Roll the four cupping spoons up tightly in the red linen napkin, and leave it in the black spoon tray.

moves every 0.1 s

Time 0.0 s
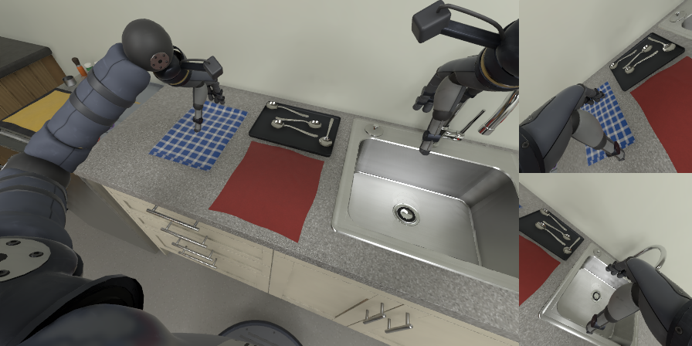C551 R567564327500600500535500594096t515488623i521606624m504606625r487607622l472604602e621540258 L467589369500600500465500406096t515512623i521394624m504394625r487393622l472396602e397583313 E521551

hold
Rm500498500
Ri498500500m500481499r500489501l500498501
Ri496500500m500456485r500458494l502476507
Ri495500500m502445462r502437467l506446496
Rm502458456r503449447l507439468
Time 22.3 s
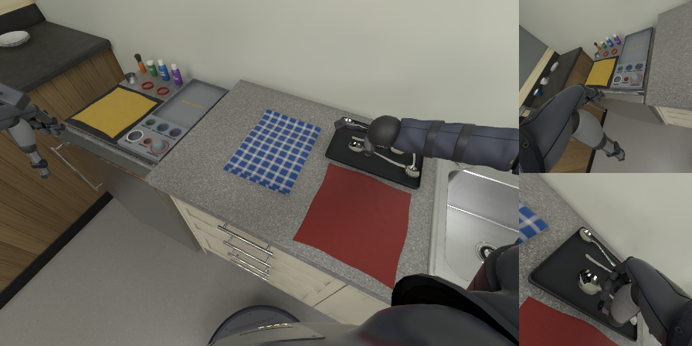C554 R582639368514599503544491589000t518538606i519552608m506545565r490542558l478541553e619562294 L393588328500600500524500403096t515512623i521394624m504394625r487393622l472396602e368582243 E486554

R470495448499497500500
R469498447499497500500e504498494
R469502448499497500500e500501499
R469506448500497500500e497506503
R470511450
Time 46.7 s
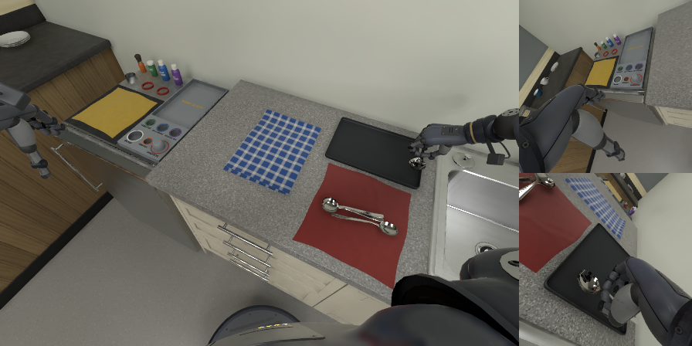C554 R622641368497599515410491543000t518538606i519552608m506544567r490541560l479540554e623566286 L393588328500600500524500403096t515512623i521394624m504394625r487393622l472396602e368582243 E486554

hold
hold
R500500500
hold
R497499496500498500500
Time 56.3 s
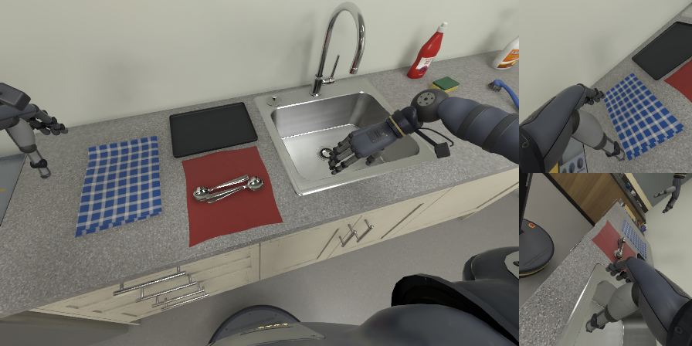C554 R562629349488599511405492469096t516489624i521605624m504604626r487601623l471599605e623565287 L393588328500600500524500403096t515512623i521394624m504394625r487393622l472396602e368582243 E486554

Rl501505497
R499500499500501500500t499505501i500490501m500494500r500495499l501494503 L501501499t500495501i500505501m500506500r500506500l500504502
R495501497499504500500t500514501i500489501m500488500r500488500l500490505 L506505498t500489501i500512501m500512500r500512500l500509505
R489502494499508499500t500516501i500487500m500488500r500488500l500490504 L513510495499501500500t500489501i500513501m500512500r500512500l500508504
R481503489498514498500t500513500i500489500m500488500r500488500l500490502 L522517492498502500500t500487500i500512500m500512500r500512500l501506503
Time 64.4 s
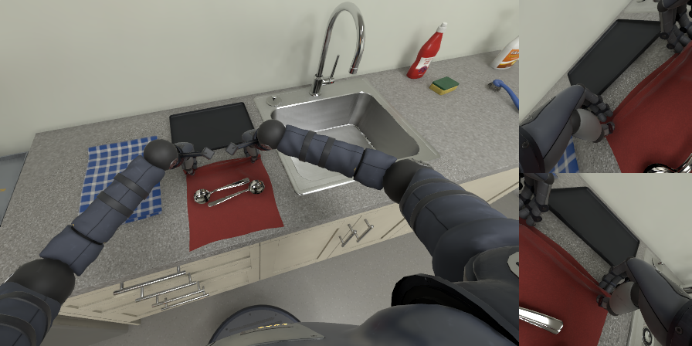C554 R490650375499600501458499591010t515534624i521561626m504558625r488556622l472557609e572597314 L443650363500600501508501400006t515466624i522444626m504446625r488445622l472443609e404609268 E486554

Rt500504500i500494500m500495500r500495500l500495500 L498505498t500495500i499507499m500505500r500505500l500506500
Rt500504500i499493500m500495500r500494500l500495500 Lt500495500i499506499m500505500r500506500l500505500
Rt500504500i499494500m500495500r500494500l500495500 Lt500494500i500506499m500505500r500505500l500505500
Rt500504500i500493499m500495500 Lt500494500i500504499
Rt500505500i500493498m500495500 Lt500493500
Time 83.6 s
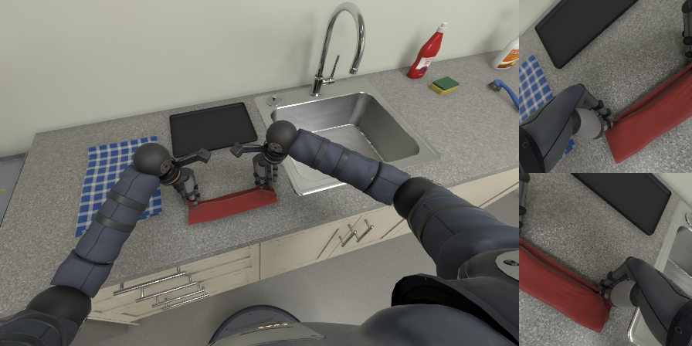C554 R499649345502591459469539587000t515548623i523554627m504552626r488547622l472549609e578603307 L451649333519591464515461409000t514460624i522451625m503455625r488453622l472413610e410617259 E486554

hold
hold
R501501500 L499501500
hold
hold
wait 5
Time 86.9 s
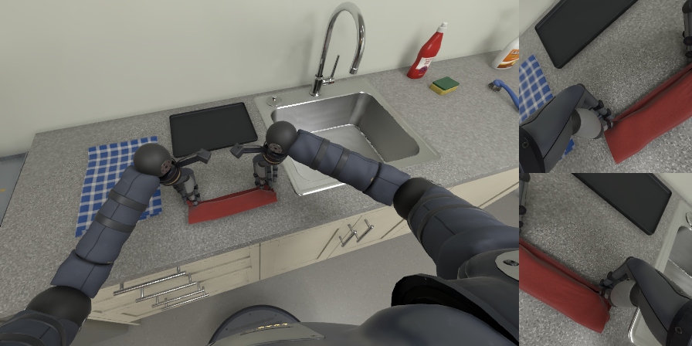C554 R499649345502591459469539587000t515548623i524554627m504551626r488547622l472549609e578603307 L451649333519591464515461409000t514460624i522451625m503455625r488453622l472412610e410618259 E486554

R500499502t501497499i498501500m499511500r498515502l496517504 L498500501t502495497i500491502m500485502r498484503l500498499
R500499503t500469503i498525501m500527501r498531502l497531503 L498499502t501525501i501470502m499463503r498465502l500497499
R500498503t501460503i499530500m500531501r499532500l502536498 L498498503t501535501i499465501m500462502r499466500
R499496503t501463501i500528498m500524499r501528498l504523496 L499496503t500536501i499469499m501475499r500475498
R499496503t500476498i498520497m501517499r501518498 L499496503t500518499i498482497m501484498r501486498
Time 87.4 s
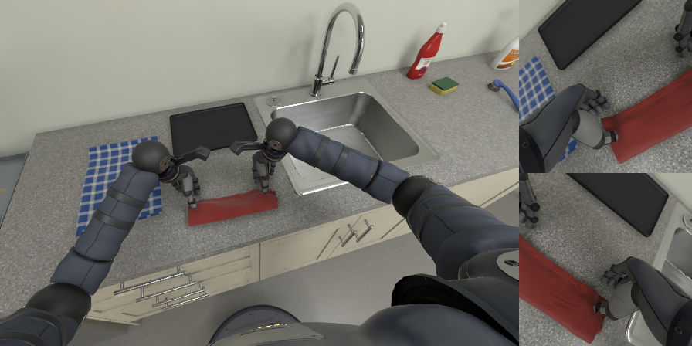C554 R499647347502592460469539587050t516514626i522579627m504579626r486580623l472584611e577603309 L450647335518592464515462409054t515489625i522419627m503421627r486419623l472411609e410617261 E486554

R499493504t499490499i498519495m501517498r502513497l501507498 L500493504i498488497m502485497r502490497
R498488502500499502500t499497500i499508498m501511499r502509498 L501489503501500499500t500501500i499495498m501490498r501495498
R496486499502498505500i501500500m500502500r501501500 L505486500504501497500i500501500m500498500r500498500
R494487496504496508500i501495502m499496501r500497501e509497498 L510487499508503496500m499503501
R491490494506494511500i500495502m499495501 L515490499511504494500i500503501
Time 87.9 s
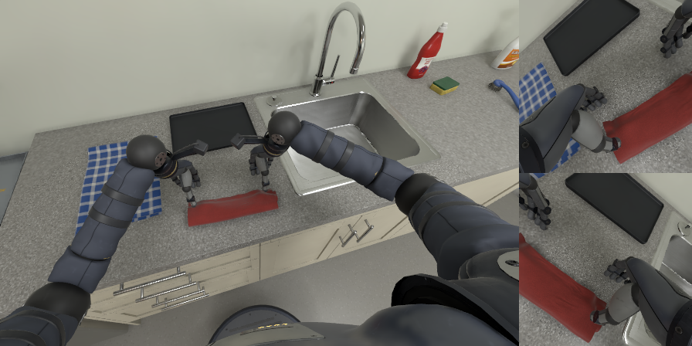C554 R497642347497593462464534587072t515505625i521591624m504591625r488591621l473591609e579601308 L452642335521593469512466407070t515495624i521410625m504409625r487410621l472411609e410617260 E486554

R489493494508493513500 L517493499513504492500
R488495493509493514500i500499500 L519494498515504492500m500501500
R489495489509494513500 L520495495515504494500
R491497481511496510500 L521497487515503498500
R493499474513498507500 L522500481515502501500
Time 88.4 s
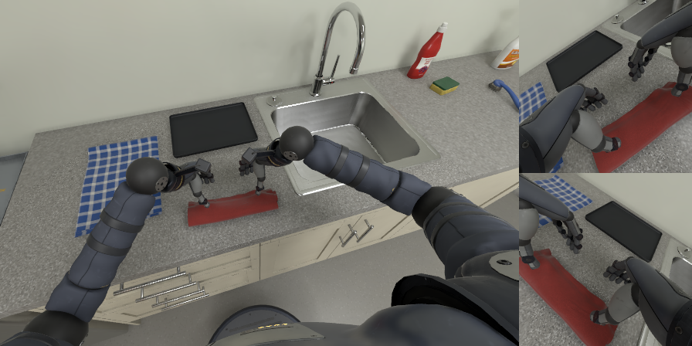C554 R491639341480595477449510586069t515505625i521588625m504589625r488590621l473591609e587604300 L463639333529595492503491400068t515495624i521412625m504411625r487411622l472411609e410622249 E486554

R494504472513499505500 L520504480513501502500
R495508476511500504500 L516508483511500502500e502508475
R496515485507500502500 L510515489507500502500
R498519492504500501500 L505520495503500501500
R499519497 L502519499501500500500
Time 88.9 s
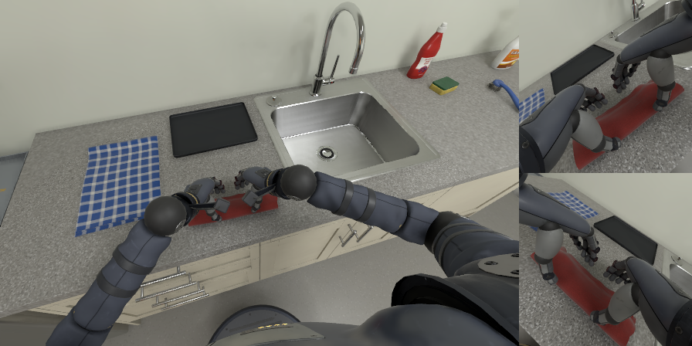C554 R488644332474596494449492585069t515505625i521588625m504589625r488589621l473591609e591610290 L470644327526596508502508400068t515495625i521412625m504411625r487411622l472411609e411626237 E486554

R500516500 L501516499
R500511500 L500511499
R500507500 L500506500
hold
L500501500
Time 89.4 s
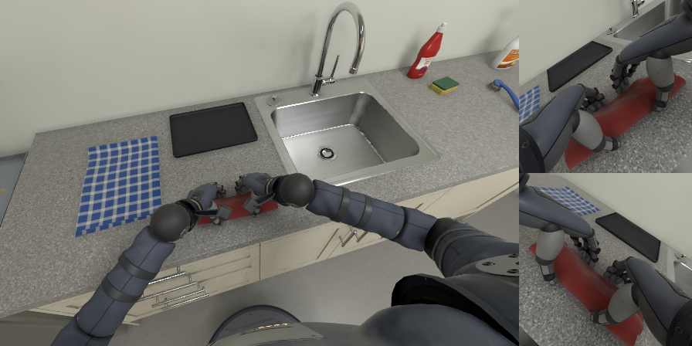C554 R488649332474596494449492585069t515504625i521588625m504589625r488589621l473591609e590612289 L470649327526596509502509400068t515495624i521412625m504411625r487411622l472411609e412627235 E486554

Rt501501499
hold
Rt500503500i500495500m500496500r500495500l500496501 Lt500496500i500504500m500504500r500504500l500503500
Rt500507500i500494500m500495500l500495501 Li500505500m500505500r500505500l500503500
Ri500494500m500495500r500495500 Lt500495500i500505500m500505500r500505500l500502500
Ri500495500m500495500r500495500l500497500 Lt500496500i500505500m500505500r500505500l499499499
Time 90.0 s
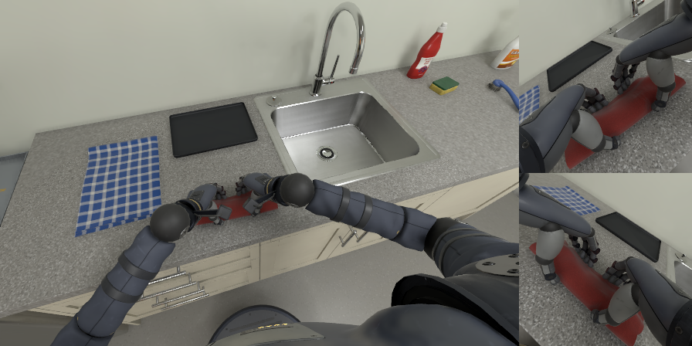C554 R488650332474596494449492585061t515508624i521583625m504584625r488585621l473586610e590612289 L470649327526596508502508400061t515492624i521416625m504416625r487415622l473417611e412627235 E486554

Rt500506500i500495500m500495500r500495500l500497499 Lt500495500i500505500m500505500r500505500l499497498
Ri500495500m500495500r500495500 Li500505500m500505500r500505500l499497498
Rt500506500i500495500m500495500r499495500l500497500 Lt500495500i500505500m500505500r500505500l499492498
Rt499506500i500495500m500495500r499495500l500494500 Lt499495500i500505500m500505500r500505500
Ri500496500m500495500r500495500 Li500505500m500505500r500505500
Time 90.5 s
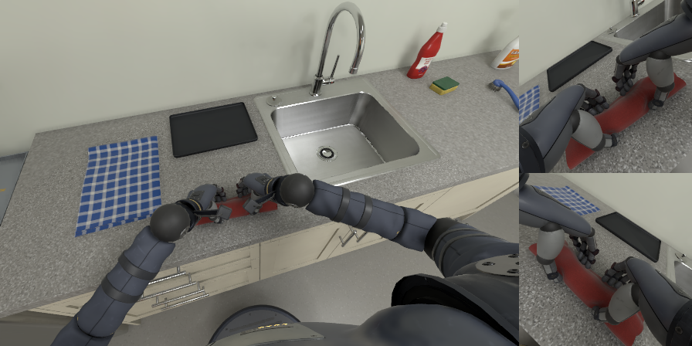C554 R488650332474596494449492585048t516513624i521575625m504577625r487577621l473580609e590612288 L470650327526596509502508400048t515487624i521424625m504423625r487423622l472412610e412627235 E486554

Rt499505500i500496500m500495500r500495500l500496500 Lt500495500i500505500m500505500r500505500
Rt500505500i500496500m500495500r500495500l500495500 Lt500495500i500505500m500505500r500505500
Ri500496500m500495500r500495500l500495500 Lt500495500i500505500m500505500r500505500
Rt500505500i500496500m500495500r500495500l500495500 Lt500496500i500505500m500505500r500505500
Rt500505500i500496500m500495500r500495500l500495500 Lt500496500i500505500m500505500r500505500
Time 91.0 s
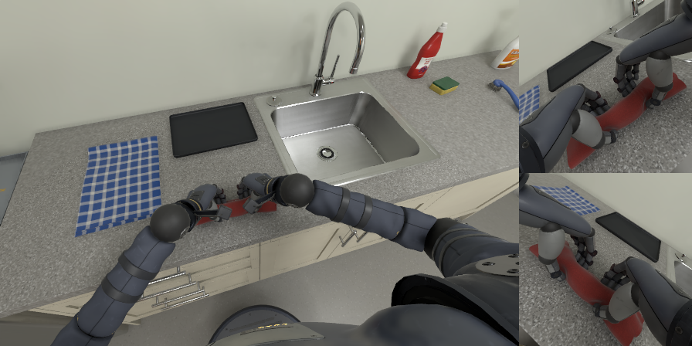C554 R488650332474596494449492585037t516518624i521569625m504569625r487569621l473572609e590612288 L470650326526596509502508400035t515481625i521431625m504431625r487431622l472410609e412627235 E486554

Ri500496500m500495500r500495500l500495500 Lt500496500i500505500m500505500r500505500
Rt499505500i500496500m500495500r500495500l500495500 Lt499495500i500505500m500505500r500505500
Rt499505500i500495500m500494500r500495500l500495500 Lt499495500i500506500m500505500r500505500
Rt499505500i500495500m500494500r500495500l500495500 Lt500495500i500506500m500505500r500506500
Rt500505500i500495500m500494500r500495500l500495500 Lt500494500i500507500m500505500r500506500
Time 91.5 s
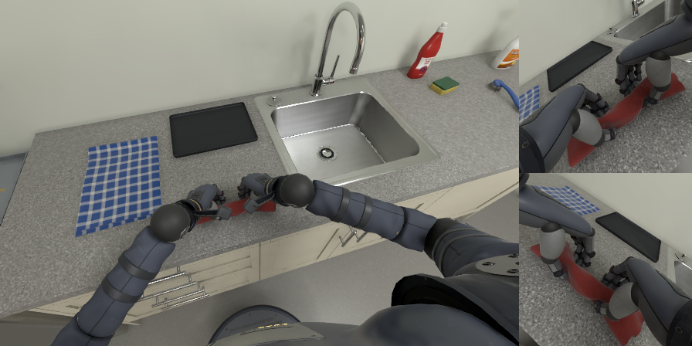C554 R488650332474596494449492585024t515523624i521563625m504561626r487561621l472564609e590612288 L470650327526596509502509400024t515476625i521437626m504438625r487438622l472410609e412627235 E486554

Rt500506500i500495500m500494500r500495500l500495500 Lt500494500i500508500m500505500r500506500
Rt500506500i500495500m500494500r500495500l500495500 Lt500494499i500508499m500505499r500506500
Rt500506500i500494500m500494500r500495500l500495500 Lt499493500i500509499m500506500r500506500
Rt500507499i500493499m500493499r500495500l500495500 Lt499493499i500510498m500505500r500506500
Rt500504499i500492499m500492499r500495500l500495500 Lt499498499i500505498m500505500r500506499
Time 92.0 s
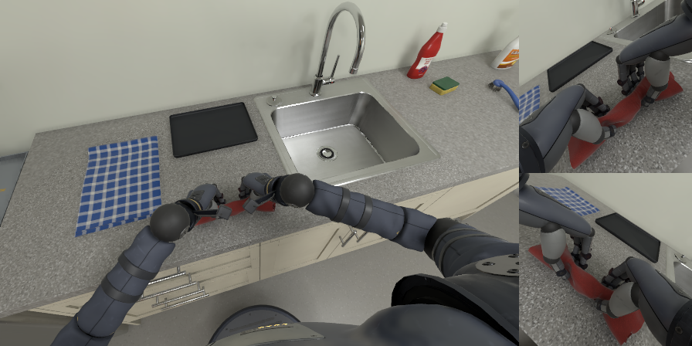C554 R488649332474596494449491585017t515526625i521559626m504556627r487554622l472557609e590612288 L470649327526596509502509400014t516473626i521443627m504445626r487447622l472410609e412627235 E486554

Ri500496499m500492498r500495500l500495500 Lm500506500r500506499
Rt500505499i500498499m500498499r500495500l500494500 Lm500506500
Rt500510498i500496498m501498498r500496500 Lt500496499i500504499m500500499
Rt500512497i499495498 Lt500492498i499506498m500500498
Rt500512497 Lt500487497i499509497m500500498
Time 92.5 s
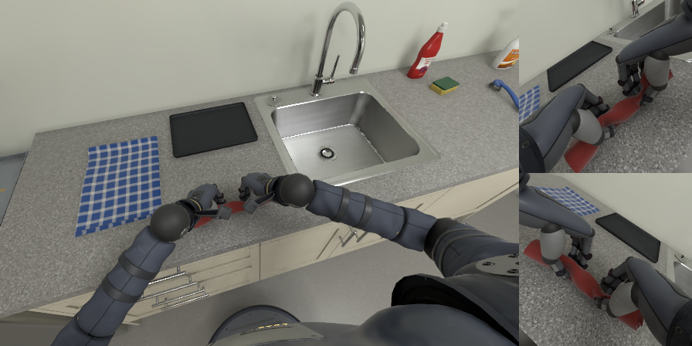C554 R488649332474596494449491585008t515530624i521555625m504550625r487548622l472550609e590612288 L470650327526596509502509400010t516472624i521445626m504450625r487453621l472410609e412627235 E486554

Rt500512497i499494498m500498499 Lt501486497i499510497m500502499
Rt500513497i500493498m500497499
hold
Lt500488497
Rt501513496i499492497 Li499511496m500502499
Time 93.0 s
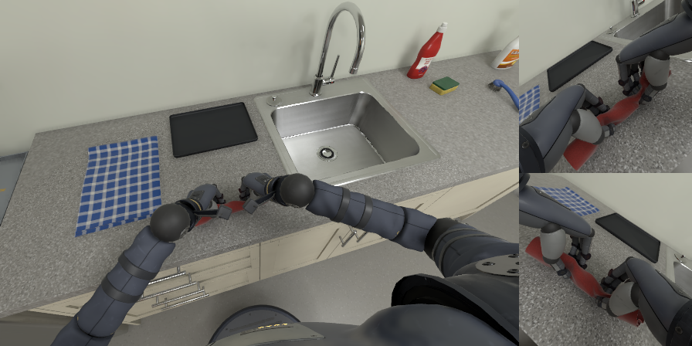C554 R488649332474596494449491585007t516531624i521555626m504551625r487548622l472549609e590612288 L470650327526596509502508400007t516470624i521444627m504450624r487453621l472410609e412627235 E486554

Rm500496498
hold
hold
Rt500513497
hold
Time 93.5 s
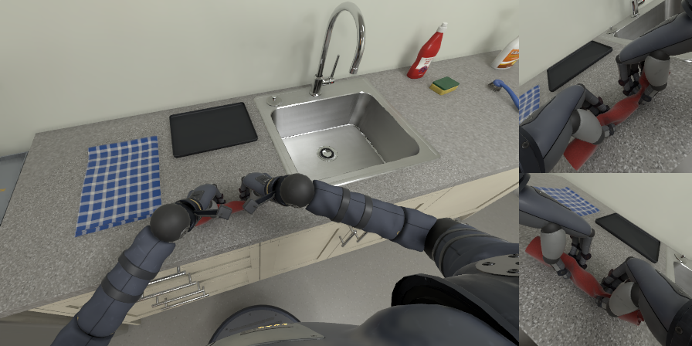C554 R488649332474596494449491585006t516532624i521555626m504550625r487548622l472549609e590612288 L470650327526596508502508400007t516470624i521445626m504451624r487453621l472410609e412627235 E486554

hold
Ri500492497 Lr500501500
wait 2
Lt500490497i499509497m501501500
Lt500492498i500508497
hold
Lm500501500
hold
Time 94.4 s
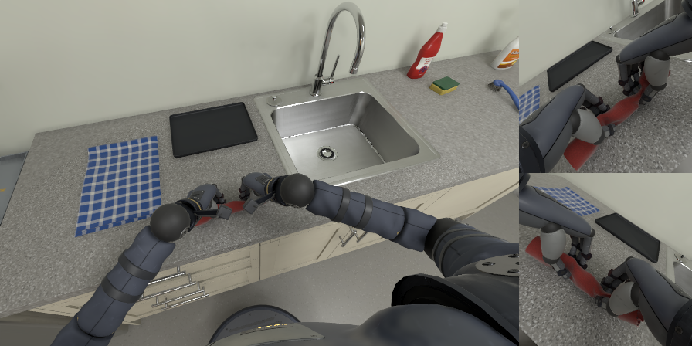C554 R488649332474596494449491585006t516531625i521555626m504550625r487548622l472550609e590612288 L470649327526596509502508400007t516470624i522445626m505451625r487454621l472410609e412627235 E486554

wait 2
L500500500
R500500499 L500499500
R500497499 L500496500
R500490500 L500489501
R499483502t500509497i500494498m500498499 L500482502501500500500t500491497m500501499
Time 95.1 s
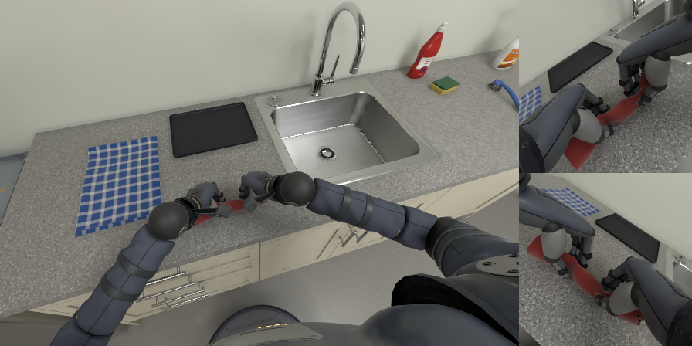C554 R488647332474596494449491585004t516533624i521554625m504550625r487548622l472550609e590611289 L470647327526596508502508400007t516470624i522446626m504451625r487454621l472410609e412626235 E486554

R499480503t499506499i500496499m500498500 L499479503t500490497i498509497
R499481502 L499479502t500489497m500502499
R500488501 L500487501t500488497i499510497
Rt500507498i499495499
Rt500508498m500497499 L500499500
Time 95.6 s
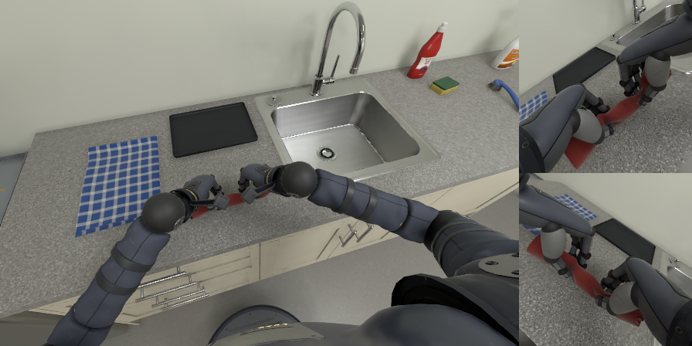C554 R488640333474596494449491585005t516532625i521554626m504550626r487548622l472549609e590610291 L470640327526596509502509400006t516469624i522445627m504450625r487454621l472410609e412626239 E486554

R500500500i499494499
hold
Ri500494498
Rt500509498m501497499
Ri500494498
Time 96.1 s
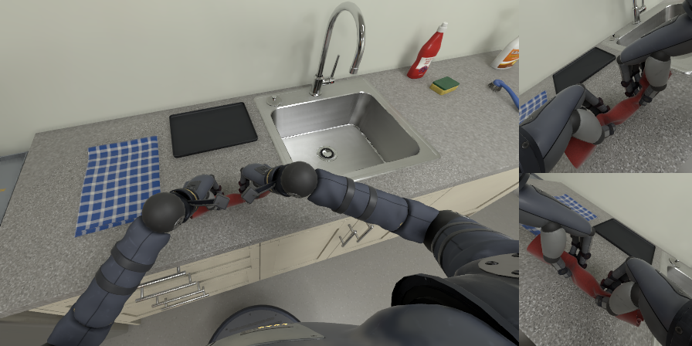C554 R488640333474596494449491585005t516532625i521554626m504549626r487548622l472549609e590610291 L470640328526596509502509400006t516469624i522446627m504451625r487454621l472410609e412626239 E486554

hold
R499499502 L500498501
R497494509m500497498 L498493508
R495489518e493493515 L495489519
R491489531e487491521 L491489532
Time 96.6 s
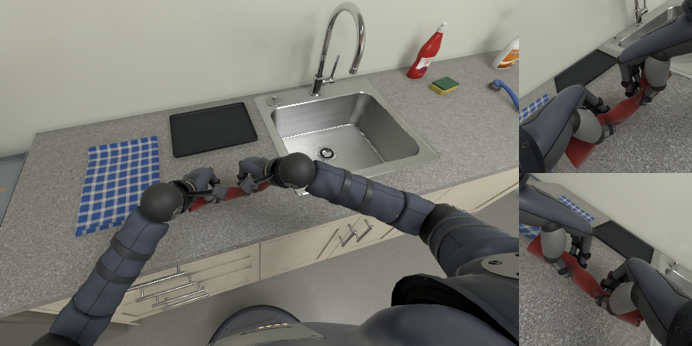C554 R486637338474596494449491585005t516532625i521553626m504549626r487547622l472549609e588609295 L468637333526596509502509400006t516469624i522446627m504451625r487454621l472410609e412625243 E486554

R487492541 L487491541
R485496547 L485495546
R484499547 L484499547
R484500547500499500500t500510498i499493498m500497499 L484500547
R485501547t500512497m500496498 L485500546
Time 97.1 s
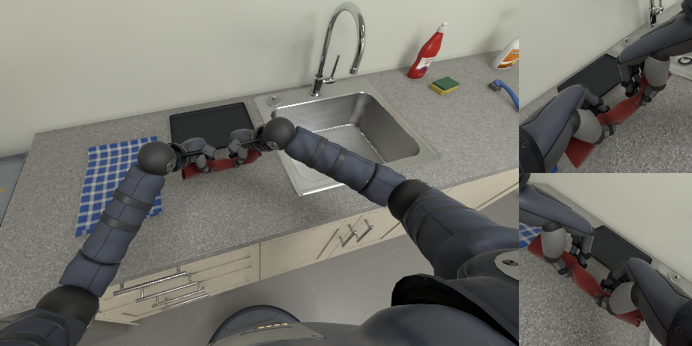C554 R478636363474596493448492585004t516532625i521553627m504549626r487547622l472549609e576605306 L460636358526596508502508400006t516469624i522446627m504451625r487454621l472410609e413618259 E486554

R485501547t500513496i499492497 L485500547
R485502547t500515496i499491497m501495498 L484502547
R485505547t500516496i499490497 L484504547501499500500
R486508545 L486507545t500487497
R488510540t500516495 L488510540
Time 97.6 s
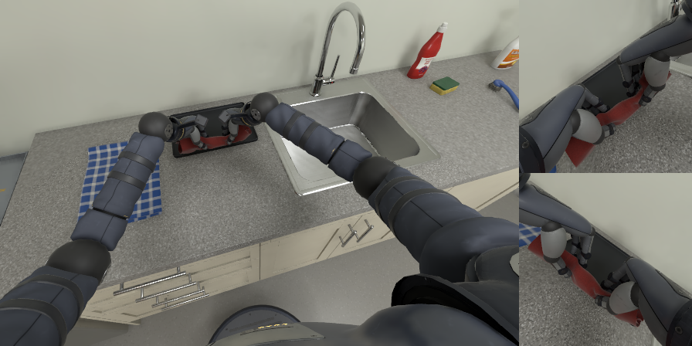C554 R470639388474596493448492585004t516532625i521552626m504548626r487547622l472550609e558598316 L452639382526596508503508400006t516469624i522446627m504451625r487454621l472410609e418608276 E486554

R490512534t500517495 L490512534
R493514525i500490497 L492513525m500503498
R495515518 L495513518i498511496m500503499
R497513513 L496511514
R497509512m500495497 L496508512
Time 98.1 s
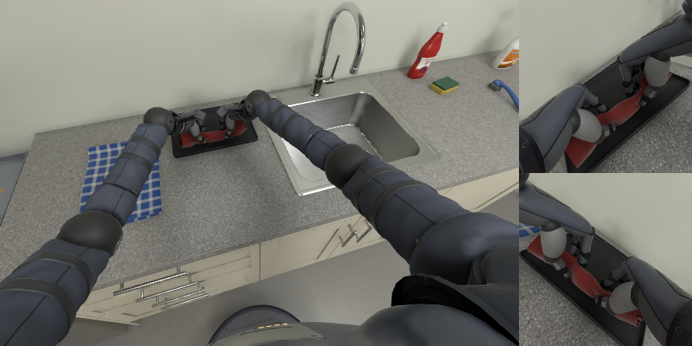C554 R467646400474596493448492585004t517532625i522553626m504548626r487547622l472550609e542593320 L449646394526596509503508400006t516470625i520446626m504451625r487454621l472410609e424600286 E486554

R497507512t499515496i498491497m500495498 L497506512
R497505511t499511497i498493497m500496498 L497506511
R498504508t499510498 L497504509
R498504505m501497498 L498502506t500486496
Rt499511497
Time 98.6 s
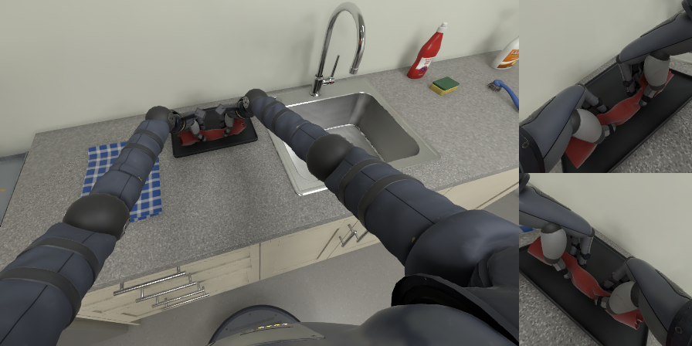C554 R465648404474596494448491585004t516530626i521551626m504547625r487547622l472549609e532587321 L448648399526596509503509400006t516469625i520446626m504451625r487454621l472410609e428593292 E486554

Rt499513497i500494498
R501502500t499515496i500494498m500497499
Rt499516496i500493498
Rt499517495i499492497
Rt500518495m500496498
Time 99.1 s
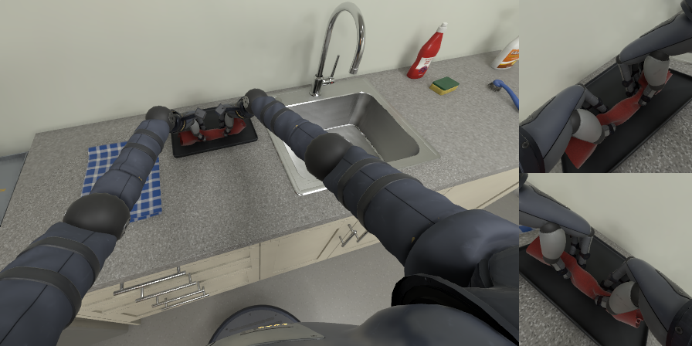C554 R465648405474596494448491585003t517531626i521552626m504547626r487548622l472549609e531587321 L448648399526596509503509400006t516469625i520446626m504451625r487454621l472410609e428593292 E486554

hold
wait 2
Rm501496498 L500500500t500487497i500510497
Rt499508497i500501500m501506500r499509501l497508502 Lt500495499i501500500m500493501r500496500
R501501499t498490500i501520502m500524502r499524502l497521503 L500499500t499511500i501486501m500475502r497473503
R500500499t498477499i501529500m500538501r498536501l500530501 Lt499522499i500475499m500465500r499465502l500499500
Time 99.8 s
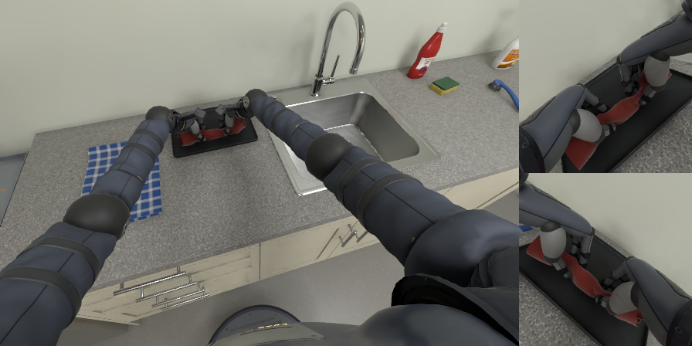C554 R466648404474596494448491585009t516533625i521557627m504555627r486556623l469558611e531587321 L448648399526596509503509400012t516470625i521442627m504443626r487447622l472410609e428593292 E486554

Rt499473499i500527499m500529500r500529500l502528499 Lt499524499i499473498r500467500
Rt500483499i499516498m501513498r500522497l502516498 Lt500515499i499483498m500485498r501486498
Ri499508499m501506498r502508497l502510498 Lt500506500i500490499m500494499r501492498l501500500
Ri500504499r502502499 Lr501496499
Rm500503499
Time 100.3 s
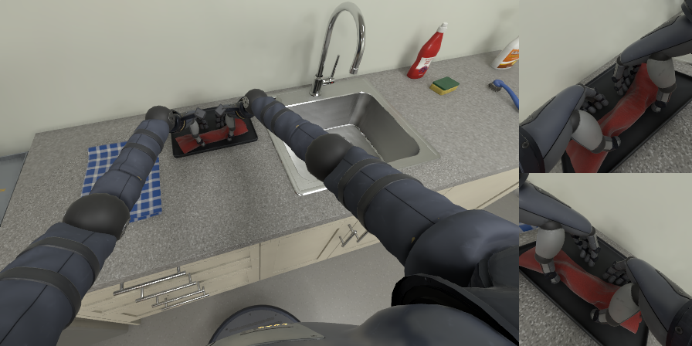C554 R466648404474596493448492585064t515507624i521585626m504586626r487588621l472588610e532587321 L448648399526596509503509400064t515493624i521414626m504414625r487415622l472410609e428593292 E486554

Ll500501500
hold
Rl500501500 L500499500
R500499500
R500498499 L500498499
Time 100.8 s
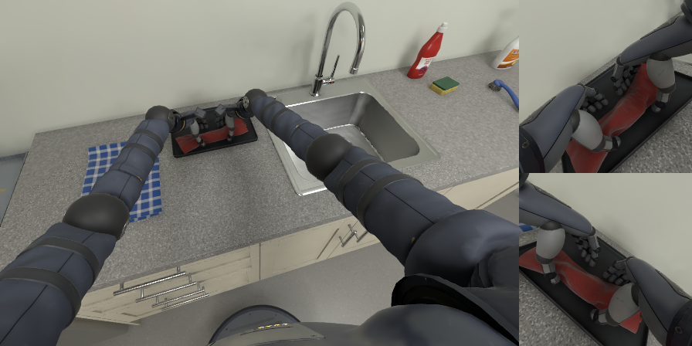C554 R465648404474596493448492585065t515507624i521586625m504586625r488587622l472589609e532587321 L448648399526596509503509400065t515493624i521414625m504413625r488413622l472411609e428593292 E486554

R501497499 L500497499
R501498499
R500498500 L501498500
R500498500 L500498500
L500497500
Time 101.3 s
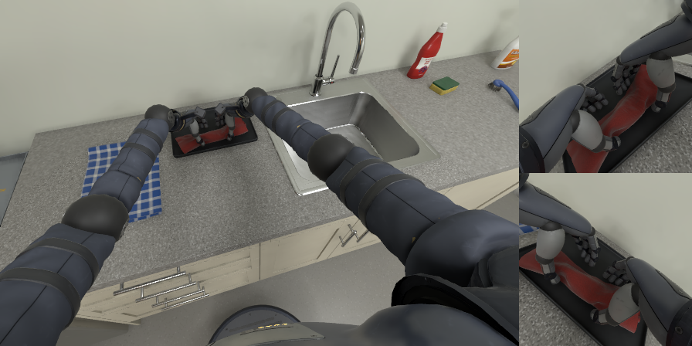C554 R465647404474596494448492585065t515507624i521586625m504586625r488587622l472589609e533587321 L448647399526596509503509400065t515493624i521414625m504413625r488413622l472411609e427594291 E486554

R501498499 L500498499
R501497499 L501498499
R501495499 L501495499
R500491498 L501490499
R500486497 L500486497
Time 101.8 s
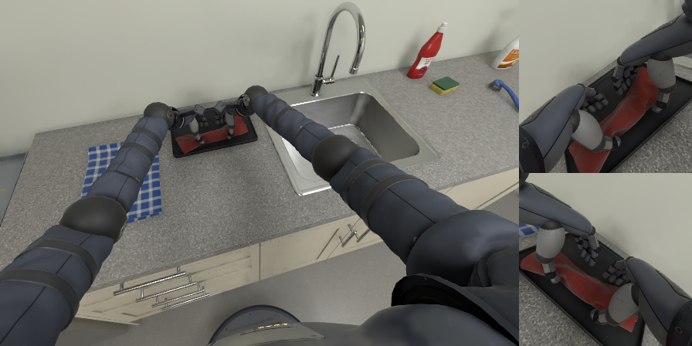C554 R466645404474596494448492585065t515507624i521586625m504586625r488587622l472589609e535588321 L448644398526596509503509400065t515493624i521414625m504413625r488413622l472411609e426594291 E486554

R502481496 L500482495
R506477492e526502503 L500478489
R511475486e535504502 L500475482e480511487
R519472477500500500500 L497472470
R526471469501501500500 L494471460501500501500
